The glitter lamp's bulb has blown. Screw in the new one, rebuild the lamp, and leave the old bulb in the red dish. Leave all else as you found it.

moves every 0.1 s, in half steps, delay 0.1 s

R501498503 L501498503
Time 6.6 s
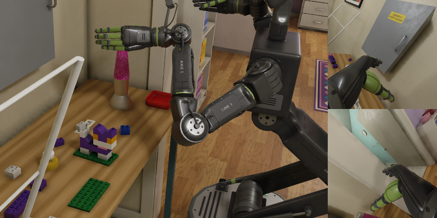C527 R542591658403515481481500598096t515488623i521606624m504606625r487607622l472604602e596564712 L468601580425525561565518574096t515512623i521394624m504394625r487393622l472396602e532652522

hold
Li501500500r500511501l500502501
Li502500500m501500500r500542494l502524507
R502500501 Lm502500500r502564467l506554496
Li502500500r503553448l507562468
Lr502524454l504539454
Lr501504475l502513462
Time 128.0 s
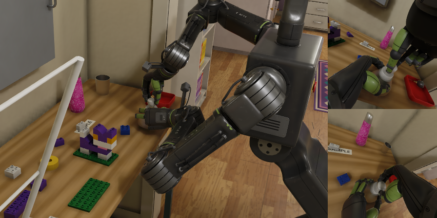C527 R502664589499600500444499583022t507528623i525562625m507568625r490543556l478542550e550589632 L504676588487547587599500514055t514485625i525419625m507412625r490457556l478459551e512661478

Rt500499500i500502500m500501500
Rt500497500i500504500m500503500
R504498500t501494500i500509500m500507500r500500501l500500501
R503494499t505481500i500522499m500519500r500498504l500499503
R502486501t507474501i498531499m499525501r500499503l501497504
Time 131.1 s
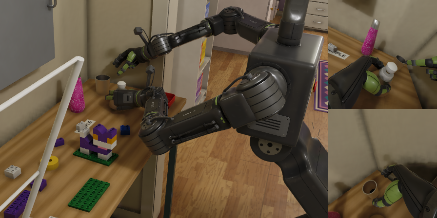C527 R467661648432572484477500597079t515500624i523594625m506593625r490540566l478539559e575605653 L474676620485547587599501516055t516486625i524420625m507413625r490457556l478459551e509650507

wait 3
R499498497
hold
R499498497
hold
hold
R493504496 Lt502475495i498512498m499510499
R485514495 L498500499t500494500i500503500m500502500
R474526494 Lt500502500i500499500m500499500
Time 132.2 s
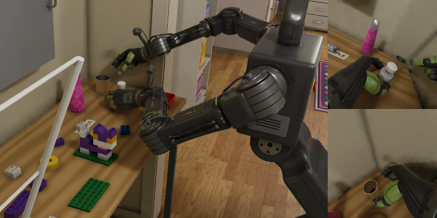C527 R465663647432572484477500597079t515500624i523594625m506593625r490540566l478539559e573606652 L473676620485547587599501516056t516487625i524420625m507413625r490457556l478459551e509650507

R466534492 L498500499t500503500i500496500m500496500
R462538491 L500498496t500507499i500493500m500493500r500500501l500500501
R462536491 L501492489t499514499i499486500m500486500r500502504l500501503
R469530491 L504482473i499491500m500492500r500501504
R479522492 L505474458t499505500m499500500r500502507l501502506
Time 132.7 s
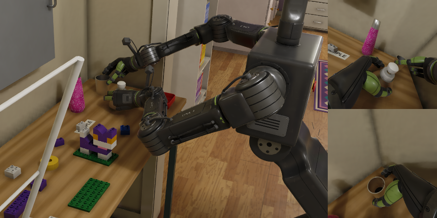C527 R455673646433572484477500597079t515500624i523594625m506593625r490540566l478539559e564613646 L473675618486547587599500516082t515501624i524407625m507401625r490459559l478460553e508651504

R487510494 L498464441500500500500t500499500m499507500l500500504e474490447
R494504495 L487456431498498499500t500497500r500500504l500500502e468480438
R498500499e492498494 L472450426496498500500r500500502l500500502e467472435
R499500497 L455446427494496499500r500500502e468466438
R499498497 L439444433492496498500e468456447
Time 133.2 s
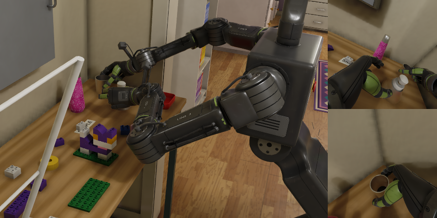C527 R453675645432572484477500597079t515500624i523594625m506593625r490540566l478539559e561614644 L467664600484550585598500518077t515499624i524407625m506407625r490459565l478460558e500645487

L431444442492496498500l500500501e470450456
L422442455492496498500
L416444466492496498500l501500501
L419450478492496498500
L431460486494496499500
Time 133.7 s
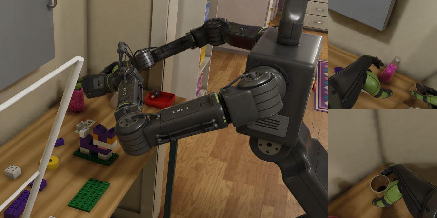C527 R453676645432572484477500597079t515500624i523594625m506593625r490540566l478539559e561614643 L446650589482557580598500522077t515499624i524407625m506407625r490459566l479461559e493632481

L452470494496496500500e488466512
L470480497e492478512
L485488499
hold
hold
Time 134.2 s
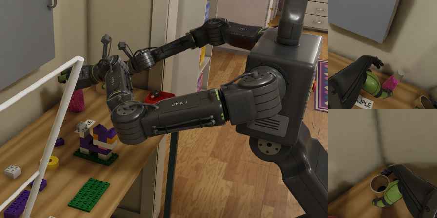C527 R453676645432572484477500597079t515500624i523594625m506593625r490540566l478539559e561614644 L438646589481559579597501523077t515499624i524407625m506407625r490459566l479461559e491627483

hold
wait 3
L501504507t500493500i500507500m500505500
L498512517
L494524530t500493500i500507500m500505500
L491532542t500498500i500502500m500501500
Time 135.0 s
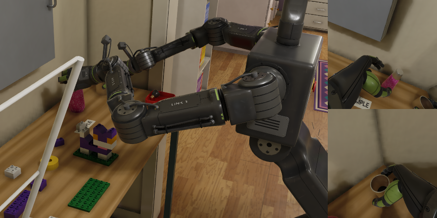C527 R453676645432572484477500597079t515500624i523594625m506593625r490540566l478539559e561614644 L437649592481558579597500523065t515493624i524414625m506412625r490459566l479461559e492629487

L490536548t500492500i500505500m500504500
L491536547t500499500i500501500
L492528539
L496520527
L497510514
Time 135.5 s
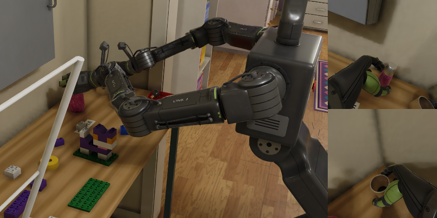C527 R453676645432572484477500597079t515500624i523594625m506593625r490540566l478539559e561614644 L434658604481559579597500523060t515490624i524416625m506416625r490459566l479461559e495632500

L499504506e499490515
L499500502e499492511
L500498500
L503500499
hold
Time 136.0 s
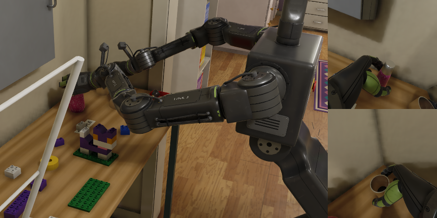C527 R453676645432572484477500597079t515500624i523594625m506593625r490540566l478539559e561614644 L434659606481559579597501524060t515491624i524416625m506416625r490459566l479461559e496631502

hold
L501498498
hold
Rt500506500i500494500m500495500 Lt500494500i500506500m500505500
R503496499
Rt500506500i500494500m500495500 Lm500505500
R502496496t500505500i500494500m500495500 Lt500496500i500505500m500505500
Rt500505500i500494500m500495500 Lt500496500i500505500m500505500
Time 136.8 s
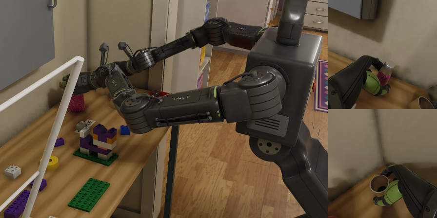C527 R453676645432572484477500597067t515506624i523587625m506588625r490540566l478539559e561614644 L434659606481559579597500524049t515485624i524422625m506421625r490459566l479461559e496631502

Rt500505500i500494500m500495500 L501498498m500505500
Rt500505500i500495500m500495500 Lt500496500i500504500m500499500
Rt500505500i500495500m500495500 Li500504500
Rt500499500i501500500m500495500 Lt500497500i500504500
Rt500499500m500495500 Lt500497500i500499500
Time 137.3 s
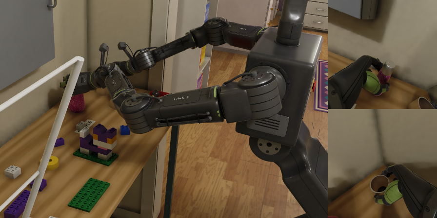C527 R453676645432572484477500597055t515511624i523581625m506581625r490540566l478539559e561614644 L434659606481559579597501524041t515480624i524427625m506422625r490459566l479461559e496631502

Rt500506500i500497500m500498500 Lt500497500
Rt501520498i499491500m500494499r500501498l501500498 Lt500495499i500503499m500503499
R501496498t502532494i498485498m500489497r500500497 L503496499t501482496i499512498m500510498r500500498l500500498
R501492498t502533493i498484498m500486496l501500497 L501494498t502471491i498518496m500516496r500500497
R501488498t502533492i499482497m499484495r500500497 L501486498t503468489i498518496m500516496l500500497
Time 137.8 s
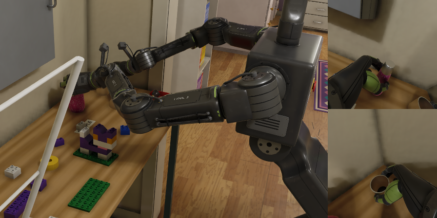C527 R453675645432572484477500597051t515514624i524580625m506579625r490540564l479540558e561613644 L434659606481559579597500524036t515477624i524428625m506424625r490459565l479461558e496631502

R502480496i499482497r500500497l500500498 L502478496500500500500t503467488i498519495m500516495r500500497
R502474496r500500497l500500498 L502470496t505466488r500500497l501499498
R502470496m500484496r500500497l500500498 L502468496t505467488l501499498
R504472497 L502470496m499516495r500500497l500499498
R503478499r500501497l500501498 L502476496
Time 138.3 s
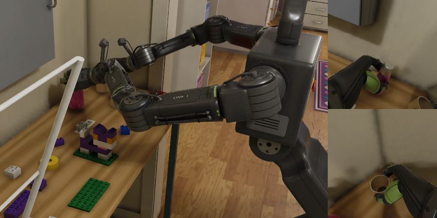C527 R453670645432572484477500597050t515514624i524579625m506579625r490540560l479540554e562611645 L434654606481559579597500524034t514476624i524429625m507425625r490459561l479460555e495629502

R501488498 L502484496t506467488r500499497l500500498
R501492498
Rr500501498l500501498 L501494498r500499498l500499498
hold
L502494496r499499499
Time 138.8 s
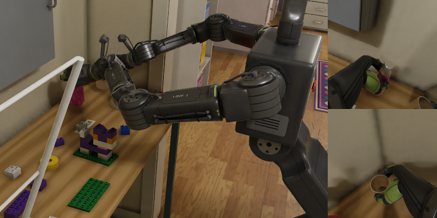C527 R453668645432572484477500597050t515514624i524579625m506579625r490541557l478541552e563610645 L434652606481559579597500524034t515476624i524429625m506425625r490459557l479459552e495628502

Rr499502499
R502496496
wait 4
R504494497 L502494496
hold
Lt506466487r500499499l500500499
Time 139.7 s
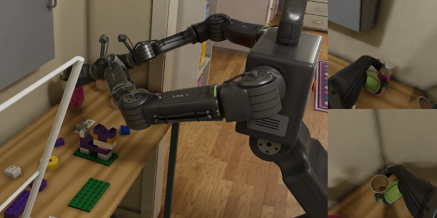C527 R453668645432572484477500597050t515514624i524579625m506579625r490543556l478541551e563610645 L434652606481559579597500524034t515476624i524429625m506425625r490458557l478458552e494628502

L502494496
hold
R502496496 L503494495
R506488492 L510488489500502500500
R512476484e503486504 L519480480500504500500
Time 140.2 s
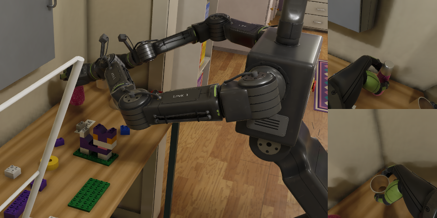C527 R453668644432572484477500597050t515514624i524579625m506579625r490543556l478541551e563610645 L434651606481559579597500523034t516476624i524429625m506425625r490457556l478458551e494628500

R522460473499498502500e514472511 L533468469498508499500
R534448463 L544458459498510499500e484484446
R543440452500496500500 L556448449498514499500e484480432
R548436443500494500500 L566442443497516496500e487476427
R552444439 L567438439497516496500e490474429
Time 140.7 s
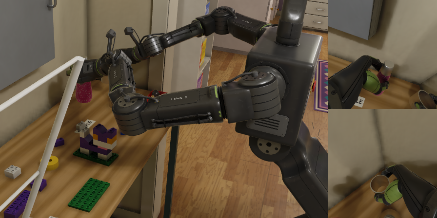C527 R461656635432571482475500597050t515514624i524579625m506579625r490543556l478541551e569601650 L445642596488560579599500515034t516476624i524429625m506425625r490457556l478458551e490624484

R553456437498496499500 L567438441496516498500e493470432
R547472445498496499500 L561444448496516498500e497472443
R536484458499496502500 L552452457496514498500e500478451
R524494474 L535464468498510499500e501482467
R511500487 L523476480498506499500e500484482
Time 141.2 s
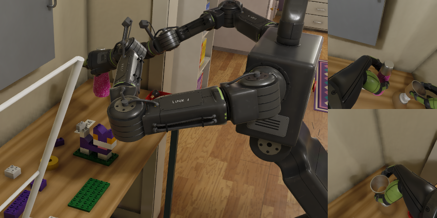C527 R473647622432571480472500596050t515514624i524579625m506579625r490543556l478541551e573598652 L461629582499563578600499502034t516476624i524429625m506426625r490457556l478458551e490618470

R505500494 L512486490
hold
hold
hold
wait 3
L503496499
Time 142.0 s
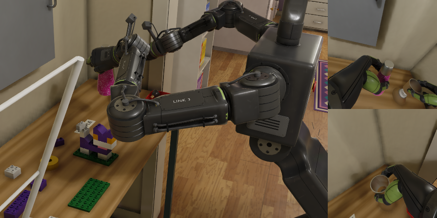C527 R474648621432571480472501596050t515514624i524579625m506579625r490543556l478541551e573598652 L463627580501563577600498500034t516476624i524429625m506426625r490457556l478458551e490617468

Rt504533492
hold
hold
R503502499
R502506501501498498500
R501512503
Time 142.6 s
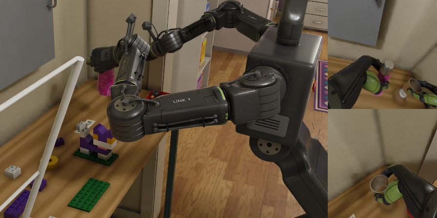C527 R474649621433571479471501596050t516514624i524579625m506579625r490543556l478541551e573598652 L463627580501563577600498500034t516476624i524429625m506426625r490457556l478458551e490617468

R501520503501500498500
R502532501 Lt504467488
R503538499503500499500
R503536499
R502528501t502533492
